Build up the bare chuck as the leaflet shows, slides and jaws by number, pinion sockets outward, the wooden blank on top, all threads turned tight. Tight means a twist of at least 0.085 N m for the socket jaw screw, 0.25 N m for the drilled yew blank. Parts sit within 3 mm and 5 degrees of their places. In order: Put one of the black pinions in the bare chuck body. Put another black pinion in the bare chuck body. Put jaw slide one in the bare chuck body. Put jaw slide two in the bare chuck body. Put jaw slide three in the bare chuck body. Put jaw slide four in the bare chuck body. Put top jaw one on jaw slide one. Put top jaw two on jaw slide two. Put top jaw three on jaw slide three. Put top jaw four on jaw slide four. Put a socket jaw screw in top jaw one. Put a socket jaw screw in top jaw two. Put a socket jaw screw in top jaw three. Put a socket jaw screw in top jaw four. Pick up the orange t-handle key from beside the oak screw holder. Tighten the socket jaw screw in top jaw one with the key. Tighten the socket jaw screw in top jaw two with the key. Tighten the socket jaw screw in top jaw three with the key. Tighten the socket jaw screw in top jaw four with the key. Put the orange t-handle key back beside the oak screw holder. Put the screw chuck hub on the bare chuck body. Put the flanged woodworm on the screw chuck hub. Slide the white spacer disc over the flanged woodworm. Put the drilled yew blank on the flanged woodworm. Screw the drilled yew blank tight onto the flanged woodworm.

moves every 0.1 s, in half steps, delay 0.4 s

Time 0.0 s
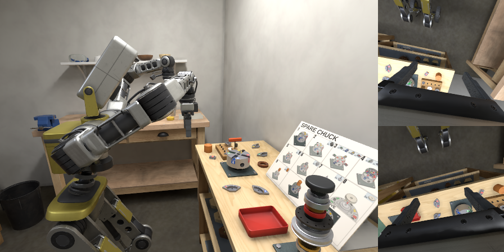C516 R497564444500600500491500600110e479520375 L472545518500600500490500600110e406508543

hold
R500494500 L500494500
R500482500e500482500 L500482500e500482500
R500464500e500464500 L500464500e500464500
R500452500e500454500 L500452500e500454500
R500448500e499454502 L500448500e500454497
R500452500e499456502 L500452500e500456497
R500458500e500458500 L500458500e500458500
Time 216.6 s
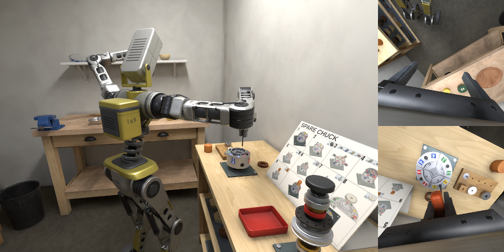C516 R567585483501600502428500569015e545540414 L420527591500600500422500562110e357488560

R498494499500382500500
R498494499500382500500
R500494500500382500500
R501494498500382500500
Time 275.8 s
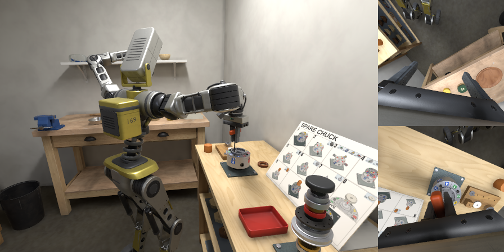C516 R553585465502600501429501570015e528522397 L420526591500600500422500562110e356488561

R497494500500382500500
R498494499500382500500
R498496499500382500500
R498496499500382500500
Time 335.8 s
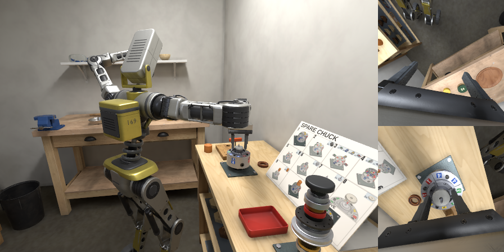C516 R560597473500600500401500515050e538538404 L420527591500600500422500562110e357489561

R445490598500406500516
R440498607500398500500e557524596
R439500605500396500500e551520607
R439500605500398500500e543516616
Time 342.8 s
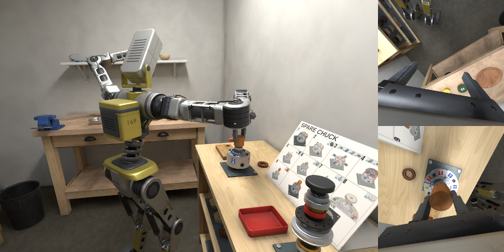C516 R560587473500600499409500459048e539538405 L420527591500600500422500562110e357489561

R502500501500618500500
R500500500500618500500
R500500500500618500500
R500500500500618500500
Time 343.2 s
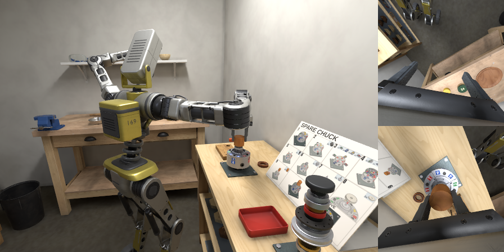C516 R560587473499600499405500532048e539538405 L420526591500600500422500562110e357489561

R502500501500618500500
R502500501500618500500
R500500500500618500500e498506499 Le499500502
R500500500501618498500
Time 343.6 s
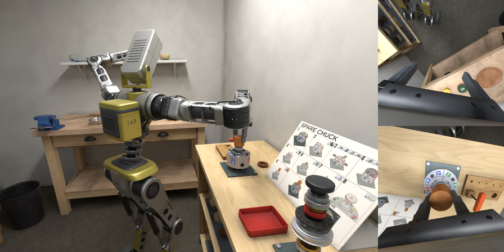C516 R560587473498600499472500596048e539538405 L420527591500600500422500562110e357489561

R499500502501618498500
R502500501500618500500
R502500501500618500500
R502500501500612500500
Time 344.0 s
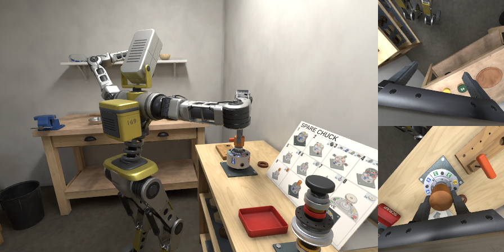C516 R560587473498600500545501589048e539538405 L420526591500600500422500562110e357489561

R502500501501572498500
hold
hold
R502500501
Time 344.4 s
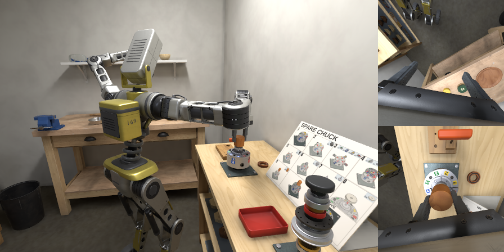C516 R560587473499600501599501515048e538538405 L420527591500600500422500562110e357489561

R502500501500500500512
hold
hold
hold
R498500499501492498500
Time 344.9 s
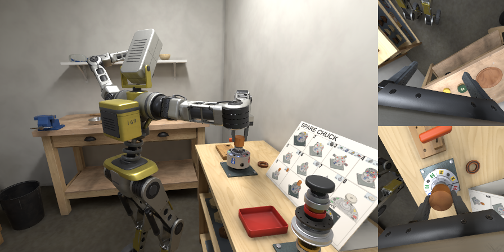C516 R560587473499600501600501503048e538538404 L420527591500600500422500562110e357489561

R500502500501454498500
R500500500500410500500
R500500500500388500500
R500500500500384500500
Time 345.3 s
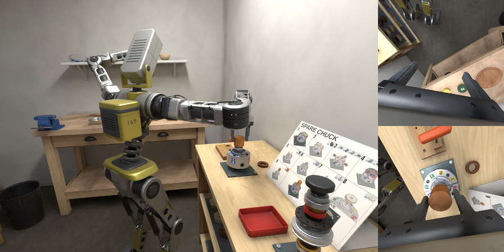C516 R560587473499600501600501503060e538538404 L420527591500600500422500562110e357489561

R500500500500384500500
R500500500500384500500
R499500502500384500500
R499500502500384500500
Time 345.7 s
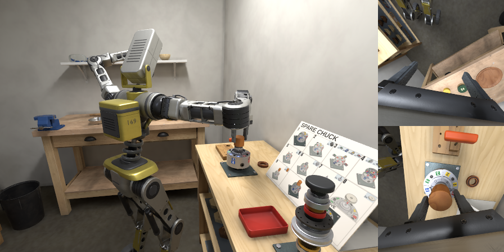C516 R560587473499600501578500562060e538538405 L420527591500600500422500562110e357489561

R500500500500384500500
R500500500500384500500
R500500500500384500500
R500500500500384500500
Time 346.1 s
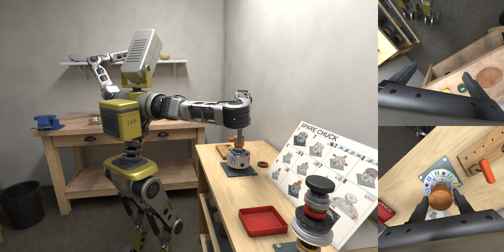C516 R560587473499600500516500599060e539538405 L420527591500600500422500562110e357489561

R500500500500384500500
R500500500500384500500e500508500 Le500498500
R500500500500384500500
R500500500500382500500
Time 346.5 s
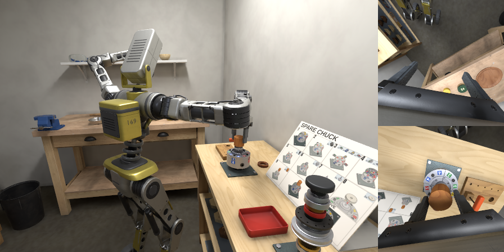C516 R560587474499600499436500577060e539538405 L420527591500600500422500562110e357489561

R498502499499384502500
R500500500500384500500
R500500500502384501500
R500500500502384501500
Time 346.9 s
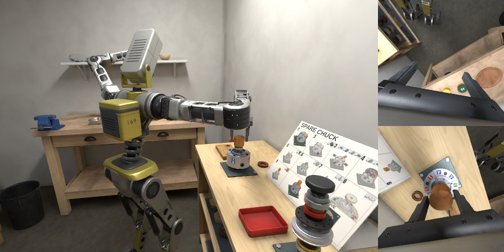C516 R560587474500600499400500493060e539538405 L420526591500600500422500562110e357489561

R500500500500384500500
R500500500500384500500
R500500500500384500500
R501500498500384500500
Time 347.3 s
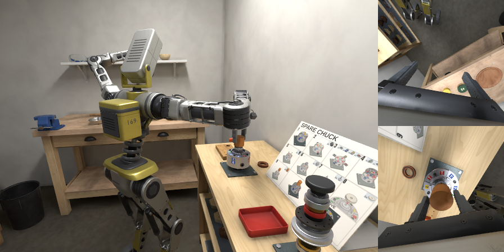C516 R560587474500600499439500421060e539538405 L420527591500600500422500562110e357489561

R501500498500384500500
R500500500502392501500
R500500500502432501500
R500500500500474500500
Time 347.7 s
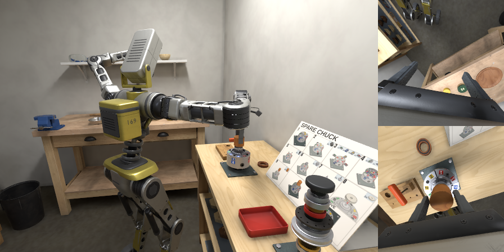C516 R560587474500600500508500400060e539538405 L420527591500600500422500562110e357489561

hold
hold
R500500500500500500460
R500500500500500500460
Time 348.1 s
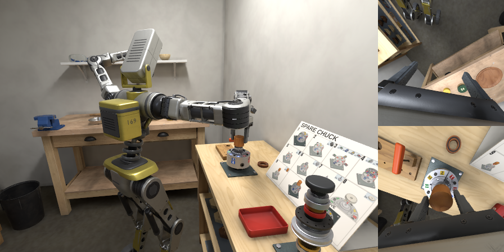C516 R560587473500600501571500430060e538537404 L420527591500600500422500562110e357489561

R500500500500500500460
R500500500500500500490
R500500500500508500490
R500500500500548500490
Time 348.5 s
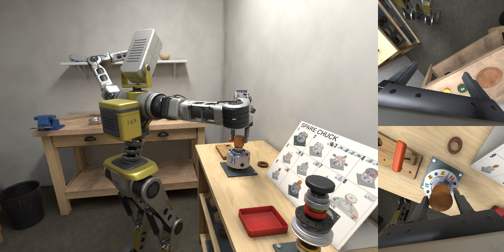C516 R560587473500600500573500432048e538538405 L420527591500600500422500562110e357489561

R500500500500590500500
R500500500500610500500
R500500500500616500500
R499500502500616500500e503506500
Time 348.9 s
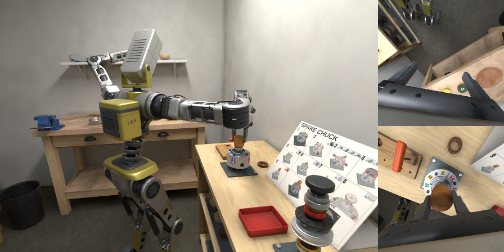C516 R560587473500600500569500427048e538537405 L420527591500600500422500562110e357489561

R499500502498616499500
R499500502498616499500
R499500502500616500500
R499500502500616500500
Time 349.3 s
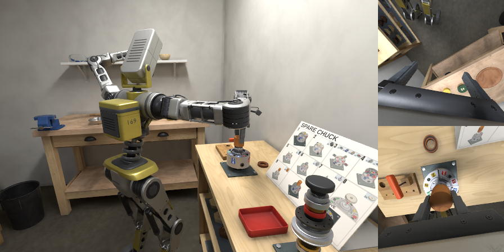C516 R560587473500600500507500400048e538537405 L420527591500600500422500562110e357489561

R499500502500616500500
R500500503500616500500
R502500501502616501500
R502500501501616498500
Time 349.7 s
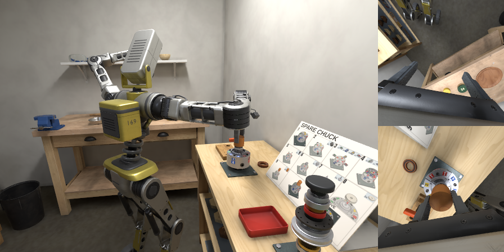C516 R560587473501600499430500429048e539538405 L420526591500600500422500562110e357489561

R502500501501618498500
R502500501501618498500
R502500501500616500500
R502500501500616500500
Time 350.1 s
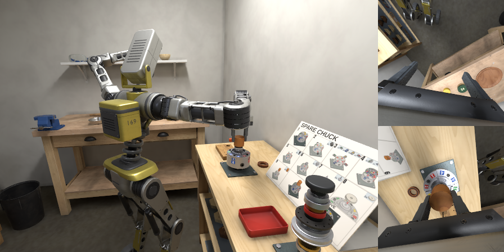C516 R560588473499600498400499505048e539538406 L420526591500600500422500562110e357489561

R502500501501616498500
R502500501501616498500e497506497 Le499500502
R502500501501616498500
R502500501498616499500
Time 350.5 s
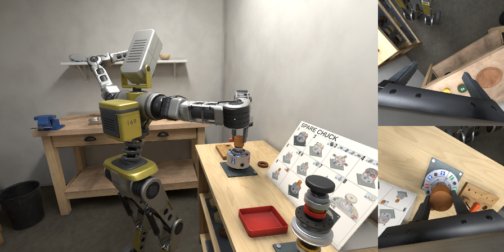C516 R560588473498600499438500578048e539538405 L420527591500600500422500562110e357490561

R502500501498618499500
R502500501500618500500
R501500498501616498500
R501500498500616497500
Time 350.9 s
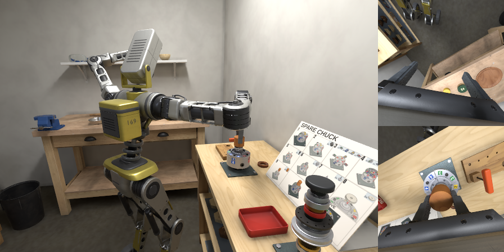C516 R560588473498600500517500599048e539538405 L420526591500600500422500562110e357489561

R500500500498608499500
R500500500500570500500
hold
hold
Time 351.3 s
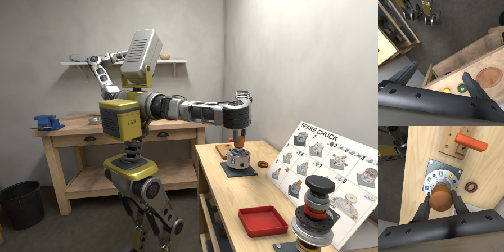C516 R560588473499600501590501543048e538538405 L420527591500600500422500562110e357489561

hold
R500500500500500500512
hold
hold
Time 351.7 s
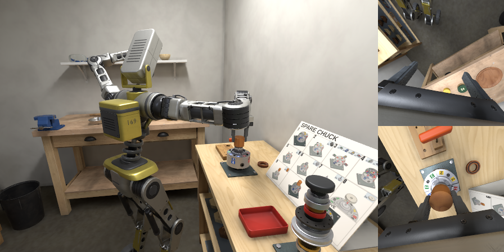C516 R560588473499600501600501503048e538538404 L420527591500600500422500562110e357489561

hold
R500500500500476500500
R500500500500430500500
R500500500500396500500
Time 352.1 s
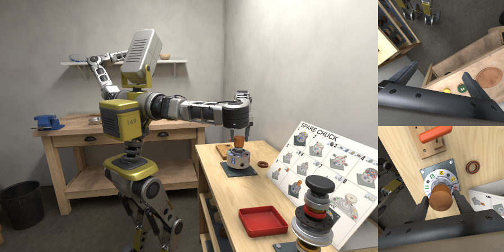C516 R560588473499600501600501503060e538538404 L420527591500600500422500562110e357489561

R500500500500386500500
R502500501500384500500
R502500501500384500500
R500500500500384500500
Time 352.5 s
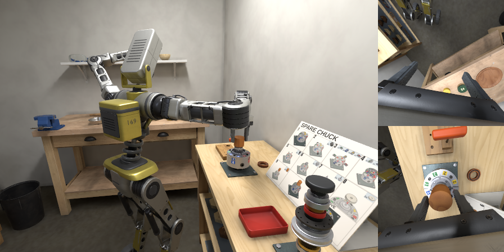C516 R560588473499600501594501535060e538538404 L420527591500600500422500562110e357489561

R500500500502384501500
R499500502502384501500
R499500502500384500500
R500500500500384500500
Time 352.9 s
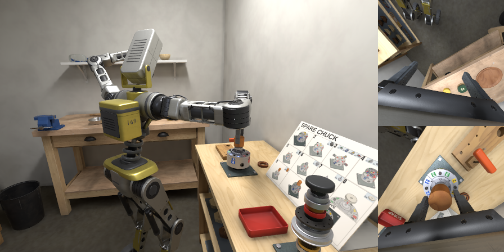C516 R560588473499600500536501593060e539538405 L420527591500600500422500562110e357489561

R500500500500384500500
R500500500500384500500
R500500500500384500500e500506500 Le499500502
R500500500500384500500
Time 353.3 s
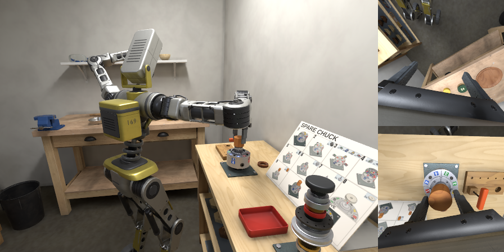C516 R560588474499600499454500589060e539538405 L420527591500600500422500562110e357489561

R500500500502384501500
R498502499500384500500
R498500499500384500500
R500498500500384500500
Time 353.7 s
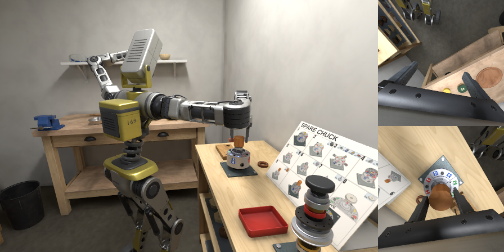C516 R560588474500600499403500525060e539538406 L420526591500600500422500562110e357489561

R500500500500384500500
R501500498500384500500
R500500500502384501500
R500500500502384501500
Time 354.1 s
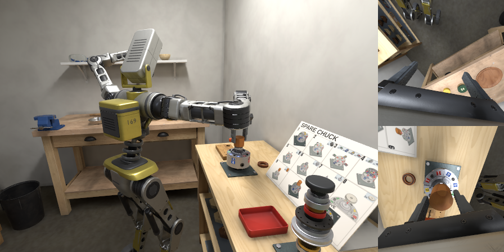C516 R560588474500600499424500435060e539538405 L420527591500600500422500562110e357489561

R500500500500384500500
R500500500500384500500
R500500500500384500500e500504497
R500500500500410500500
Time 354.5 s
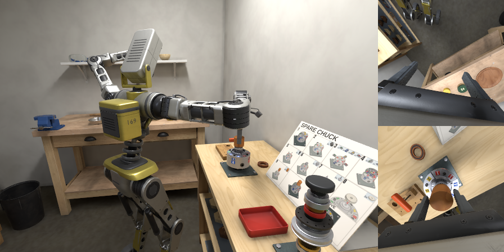C516 R560588473500600500498500400060e538537405 L420527591500600500422500562110e357489561

R500500500500454500500
R500500500
hold
hold
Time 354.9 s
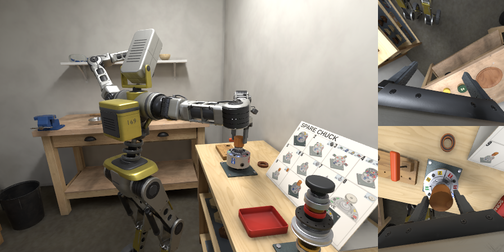C516 R560588473500600500564500424060e538538405 L420527591500600500422500562110e357490561

R500500500500500500460
R500500500500500500460
R500500500500500500460
R500500500500500500490
R500500500500526500490
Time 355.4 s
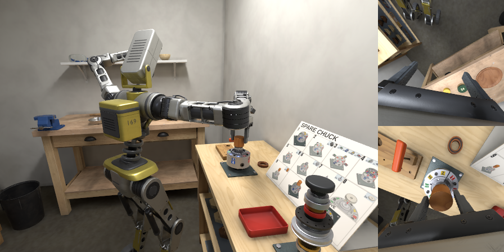C516 R560588473500600500573500431060e538538405 L420527591500600500422500562110e357490561

R500500500500570500490
R500500500500604500500
R500500500500614500500
R500500500500616500500
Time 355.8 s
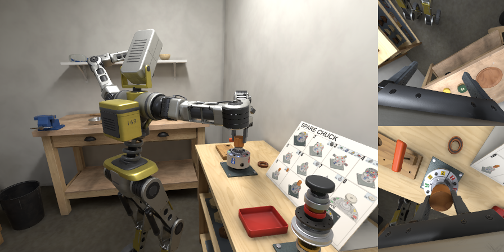C516 R560588473500600500572500430048e538538405 L420527591500600500422500562110e357490561

R499500502500616500500
R499500502500616500500
R499500502500616500500
R499500502500616500500
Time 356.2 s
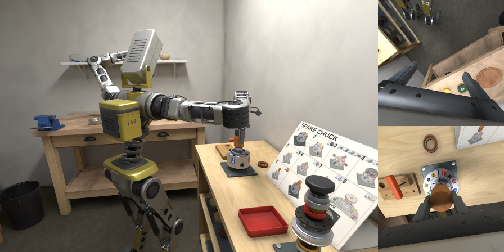C516 R560588473500600500507500400048e538538405 L420527591500600500422500562110e357490561

R500500503500616500500
R500500503500616500500
R500500503500616500500
R502500501500616500500
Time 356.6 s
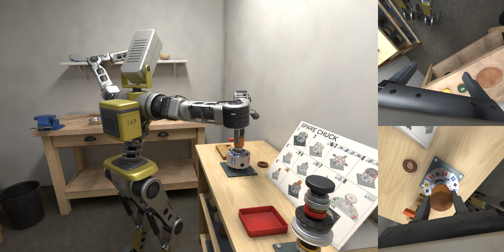C516 R560588473500600499423500437048e539537405 L420527591500600500422500562110e357490561

R502500501500616500500e500508500 Le499500502
R502500501500618500500
R502500501501618498500
R502500501501616498500
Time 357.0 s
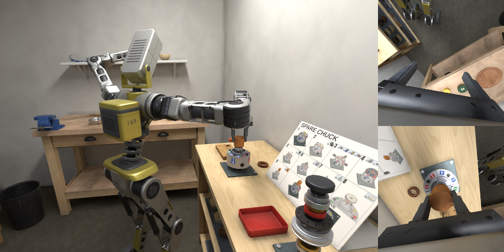C516 R560588473499600498401500515048e539537405 L420527591500600500422500562110e357490561

R502500501501616498500
R502500501500618500500
R502500501500616500500
R502500501501616498500
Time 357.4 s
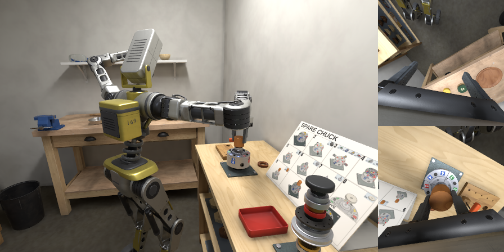C516 R560588473499600499446500584048e539538405 L420527591500600500422500562110e357490562

R500500500500616497500
R500500500500616497500
R502500501500616500500
R503500500500616500500
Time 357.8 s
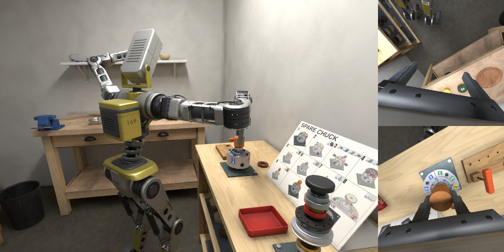C516 R560588473498600499517501599048e539538405 L420527591500600500422500562110e357490562

R500500500500616500500
R500500500500592497500
R500500500501548498500
hold
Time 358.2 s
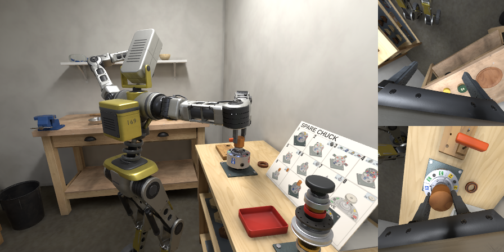C516 R560588473498600500585501553048e539538405 L420527591500600500422500562110e357490562

hold
hold
R502500501500500500512
hold
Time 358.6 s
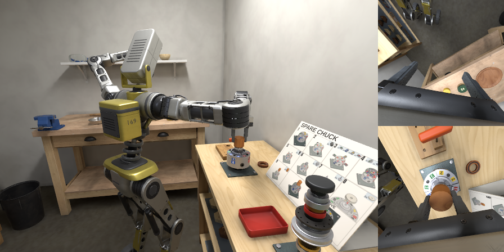C516 R560588473499600501600501503048e538537404 L420527591500600500422500562110e357490562

R500500500
hold
R500500500500474500500
R500500500500430500500
R500500500500396500500
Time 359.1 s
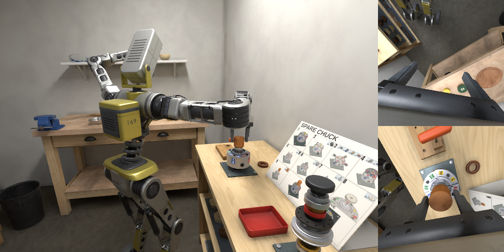C516 R560588474499600501600501503060e538537404 L420527591500600500422500562110e357490562

R500500500500386500500
R500500500500384500500
R500500500500384500500
R500500500500384500500
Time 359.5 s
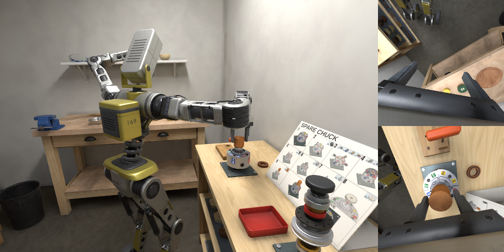C516 R560588473499600501597501525060e538537404 L420527591500600500422500562110e357490562

R500500500500384500500
R500500500500384500500
R500500500500384500500
R499500502500384500500
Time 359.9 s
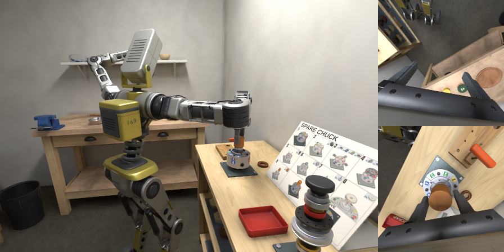C516 R560588473499600500546500589060e538537405 L420527591500600500422500562110e357490562

R499500502500384500500
R500500500500384500500
R500500500500384500500
R500500500500384500500
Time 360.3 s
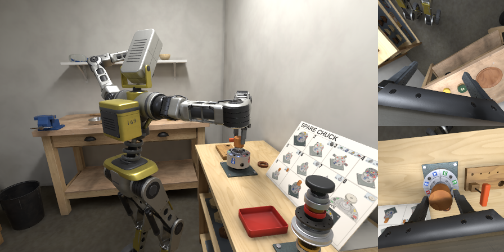C516 R560588473499600499454500589060e539537405 L420527591500600500422500562110e357490562

R500500500500384500500
R500500500500384500500
R498500499500384500500e500504497
R498500499500384500500
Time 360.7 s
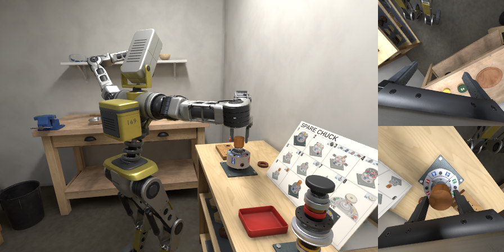C516 R560588474500600499406500535060e539537405 L420527591500600500422500562110e357490562

R500500500500384500500
R500500500500384500500
R501500498500384500500
R501500498500384500500
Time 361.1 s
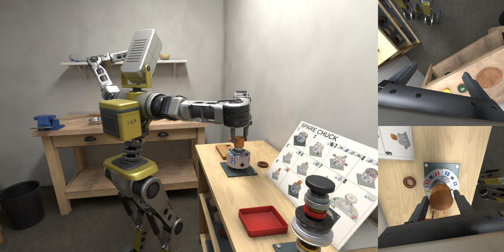C516 R560588474501600499417500444060e539537405 L420527591500600500422500562110e357490561

R500500500500384500500
R500500500500384500500
R500500500500384500500
R500500500500410500500
